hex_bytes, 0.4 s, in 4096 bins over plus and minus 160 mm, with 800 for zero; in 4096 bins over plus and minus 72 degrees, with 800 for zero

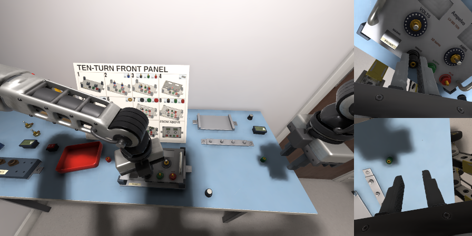R 311 345 178, 0 100 0, -6 0 -100, 30. L -93 408 170, -1 100 0, 93 1 38, 15. Base. Head 0 46. Camera 475, 0 72 70, 100 0 0

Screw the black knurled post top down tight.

800800800800800800B978008028027FD80CDB9EA9800800800800800
